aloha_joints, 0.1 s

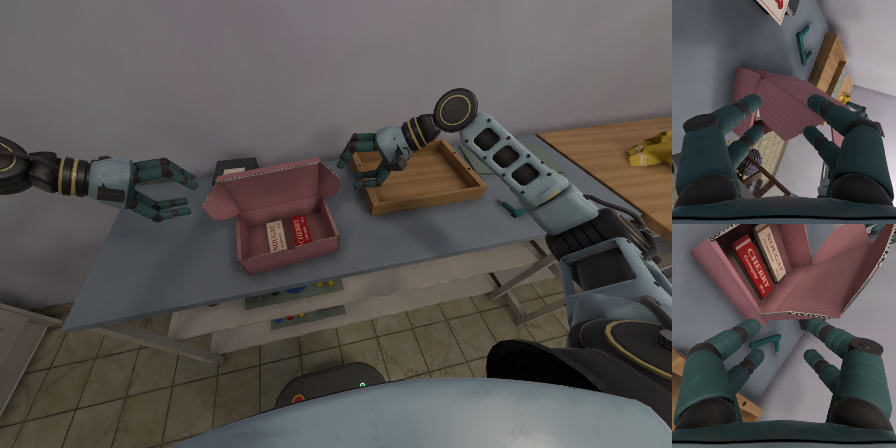R joints 52 54 -39 103 103 -69 -29, 520 -135 184, 22 75 -62, 31 55 78, 44, tips 18 -30 131, 19 30 131, -19 30 131, -19 -30 131. L joints 74 73 -68 99 -53 63 -48, 516 222 184, 24 -75 -62, 31 -54 78, 44, tips 19 30 131, 19 -30 131, -19 -30 131, -19 29 131. Torso joints 600. Base. Camera 126 -15 513, 60 -13 -79, -21 -98 0
[1.286, 1.266, -1.194, 1.725, -0.932, 1.095, -0.832, 0.39, 0.019, 0.030, 0.131, 0.019, -0.030, 0.131, -0.019, -0.030, 0.131, -0.019, 0.029, 0.131, 0.906, 0.948, -0.688, 1.804, 1.797, -1.206, -0.510, 0.39, 0.018, -0.030, 0.131, 0.019, 0.030, 0.131, -0.019, 0.030, 0.131, -0.019, -0.030, 0.131, 0.600, 0.000, 0.000, 0.000]

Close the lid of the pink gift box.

[1.325, 1.162, -1.228, 1.547, -0.872, 1.232, -0.519, 0.39, 0.019, 0.030, 0.131, 0.019, -0.030, 0.131, -0.019, -0.031, 0.131, -0.019, 0.030, 0.130, 0.973, 0.870, -0.727, 1.634, 1.875, -1.315, -0.233, 0.39, 0.018, -0.031, 0.131, 0.019, 0.030, 0.131, -0.019, 0.030, 0.131, -0.019, -0.031, 0.131, 0.601, 0.000, 0.000, 0.000]
